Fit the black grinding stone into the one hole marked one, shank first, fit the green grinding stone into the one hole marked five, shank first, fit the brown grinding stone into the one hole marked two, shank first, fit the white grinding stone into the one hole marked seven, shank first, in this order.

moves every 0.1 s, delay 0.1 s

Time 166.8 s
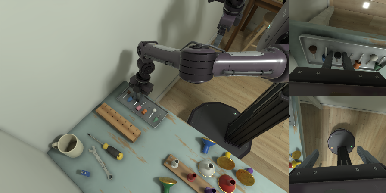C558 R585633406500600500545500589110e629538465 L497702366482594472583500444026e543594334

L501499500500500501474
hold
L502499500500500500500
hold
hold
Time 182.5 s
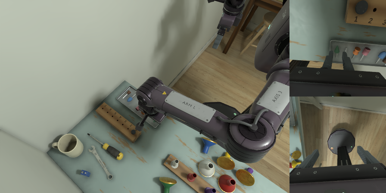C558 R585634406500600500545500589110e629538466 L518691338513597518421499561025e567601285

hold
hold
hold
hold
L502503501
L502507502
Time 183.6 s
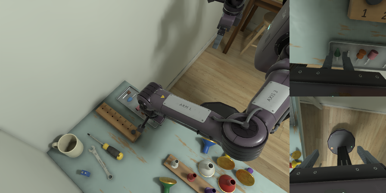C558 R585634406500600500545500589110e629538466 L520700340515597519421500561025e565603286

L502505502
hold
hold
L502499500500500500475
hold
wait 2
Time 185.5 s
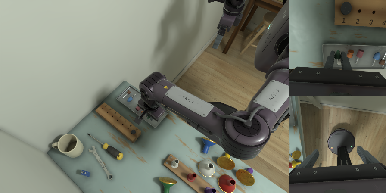C558 R585634406500600500545500589110e629538466 L510692340496600505425493566018e564601287

L463490501482505523500
L463489500482506522500
L463489500481506522500e483500523
L463490500480505522500e481500527
L463489500480504522500e482502531
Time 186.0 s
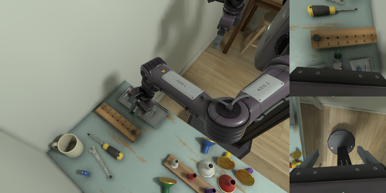C558 R585634406500600500545500589110e629538466 L489687340455586475437490577018e557601296

L464489500480504521500
L466491500480503520500
L470493500481503518500
L477496500485502514500
L485499500490501510500
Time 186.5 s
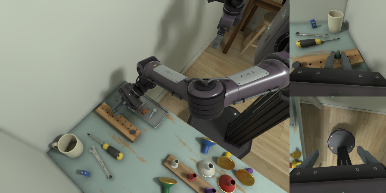C558 R585634406500600500545500589110e629538465 L470683339428551453444498583018e548604313

L493501499495501505500
L499502499
hold
hold
L501499501499500500500
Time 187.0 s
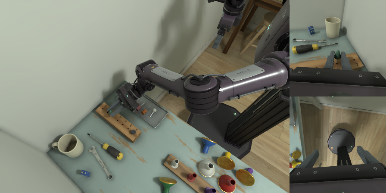C558 R585634406500600500545500589110e629538465 L466684339425543450445500583018e546606318

L501499501
hold
hold
L502500501499500500500
L502501501498500500500
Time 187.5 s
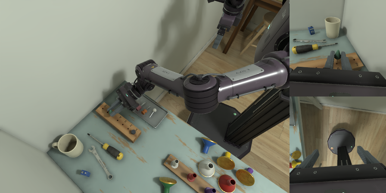C558 R585634406500600500545500589110e629538465 L466684339425542450445501583018e546606318

L501502501
L501503501
L502503500
L502503500
L501504500
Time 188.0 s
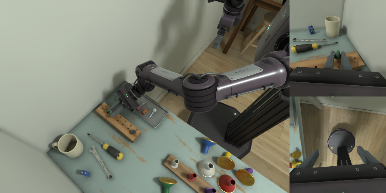C558 R585634406500600500545500589110e629538465 L466686339425542449445502583018e546607320

L501504501
L502503501
L502503501
L502503500
L502503500
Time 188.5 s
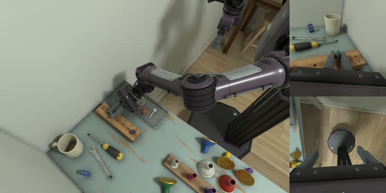C558 R585634406500600500545500589110e629538465 L466689340425542449445502583018e546609321

L501503500
L501504500
L502504500
L502503501
hold
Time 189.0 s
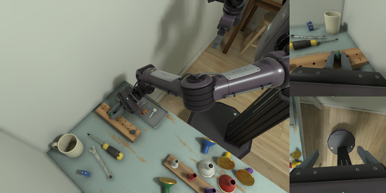C558 R585634406500600500545500589110e629538465 L466691339425542449445502583018e546610322

hold
L502501501500500499500
hold
L502501500500500499510
hold
L502500500
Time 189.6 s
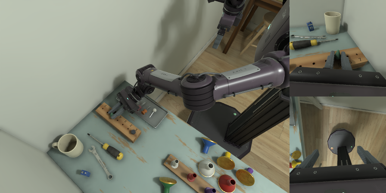C558 R585634406500600500545500589110e629538465 L466691339425542449445502583018e546610322

L501498500
hold
L502497501
L502496501
L503495501
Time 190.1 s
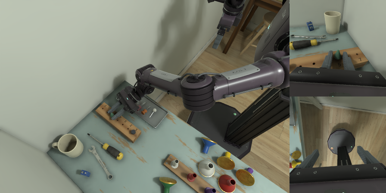C558 R585634406500600500545500589110e629538465 L466691339425542449445503583028e546610322

L504494502
L506491504499501499500
L509488506497502497497
L511488508493504493500
L512491510489507489500
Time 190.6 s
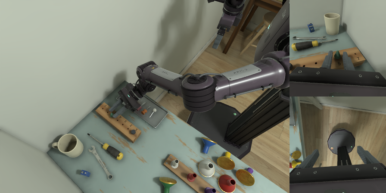C558 R585634406500600500545500589110e629538465 L468688341425543450447506584028e546609321

L513496512486509485500
L512499511484511482500e496492512
L511500511484512481500e496490512
L512500510484513481500
L512501510484514481500
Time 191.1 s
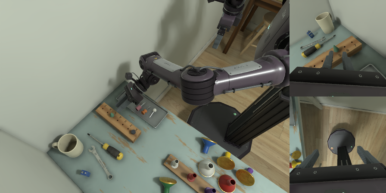C558 R585633406500600500545500589110e629538465 L474686347430552451470541586025e544605325

L512501511484514482500
L512500511485514482500
L512501511486515482500
L511500511486516482500
L511500510486516482500
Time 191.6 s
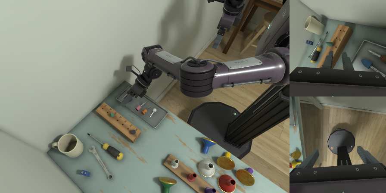C558 R585634406500600500545500589110e629538465 L480687353437562453513568572025e543601328

L511501511487517482500
L510501513487518482500
L508500514487518482500
L506500515488518483500
L504500516489518483500
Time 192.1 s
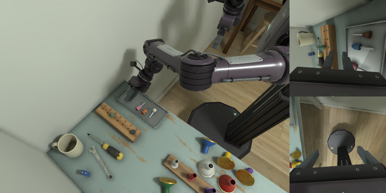C558 R585634406500600500545500589110e629538465 L485688359445571456558570541025e543598332

L504500516489519483500
L504501517489520483500
L504501517490520483500
L504500517490520484500
L504500517491521484500
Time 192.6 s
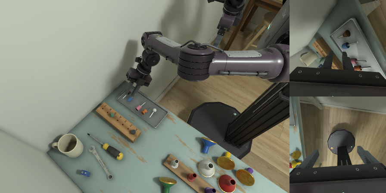C558 R585634406500600500545500589110e629538465 L487689369454579459587550500025e542597339

L504500517492521483500
L504500517492522484500
L504500516492522485500
L504501515493521485500
L503502513495518487500
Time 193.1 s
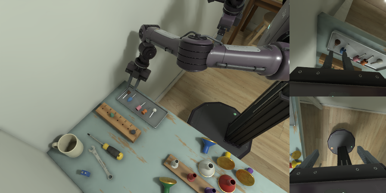C558 R585634406500600500545500589110e629538465 L488690378464585462588518456025e543595347

L502503509496515490500
L502503505497510494500
L501503503499505497500
hold
hold
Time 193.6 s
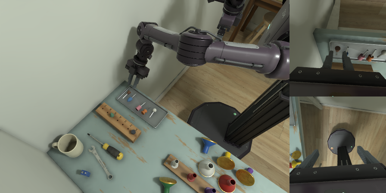C558 R585634406500600500545500589110e629538465 L488692383470589465576500435025e543596352

L502499500500500500500
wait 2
L500502499
L499506497500501500500
L498511495
L496514494500501500500
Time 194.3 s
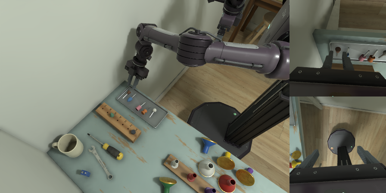C558 R585634406500600500545500589110e629538465 L488693382470589465576500435025e543597352

L496514494
L497511495500501501500
L499508497
L500504498
L500501499500500500500
